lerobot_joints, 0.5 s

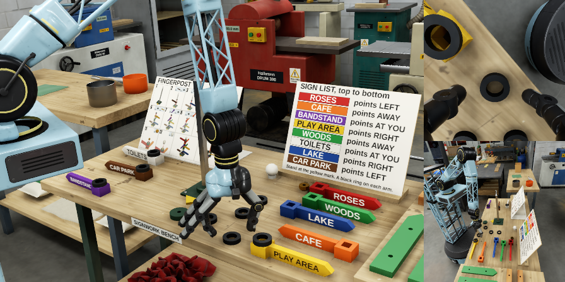R joints 3 51 -16 127 -103 -12 -65, 516 -146 43, 0 -1 -100, -91 42 0, 78, tips 0 -52 176, 30 125 157, 0 49 178, -30 124 157. Torso joints 586. Base. Camera -79 -1100 711, 47 81 -36, 85 -53 -7
{"j1.pos": 3.1, "j2.pos": 51.0, "j3.pos": -15.7, "j4.pos": 127.2, "j5.pos": -103.5, "j6.pos": -11.9, "j7.pos": -64.7, "grip.pos": 51, "thumb_x.pos": 0.0, "thumb_y.pos": -51.6, "thumb_z.pos": 175.9, "index_x.pos": 30.3, "index_y.pos": 124.5, "index_z.pos": 157.0, "middle_x.pos": 0.0, "middle_y.pos": 49.4, "middle_z.pos": 177.9, "ring_x.pos": -30.3, "ring_y.pos": 124.2, "ring_z.pos": 157.4, "t1.pos": 585.7, "forward.pos": 0.0, "left.pos": 0.0, "turn_left.pos": 0.0}

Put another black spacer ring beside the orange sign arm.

{"j1.pos": 9.9, "j2.pos": 54.8, "j3.pos": -7.7, "j4.pos": 125.2, "j5.pos": -91.9, "j6.pos": -5.7, "j7.pos": -77.9, "grip.pos": 34, "thumb_x.pos": 0.0, "thumb_y.pos": -36.5, "thumb_z.pos": 157.9, "index_x.pos": 30.3, "index_y.pos": 124.0, "index_z.pos": 157.4, "middle_x.pos": 0.0, "middle_y.pos": 34.3, "middle_z.pos": 160.2, "ring_x.pos": -30.3, "ring_y.pos": 124.4, "ring_z.pos": 157.1, "t1.pos": 585.4, "forward.pos": 0.0, "left.pos": 0.0, "turn_left.pos": 0.0}
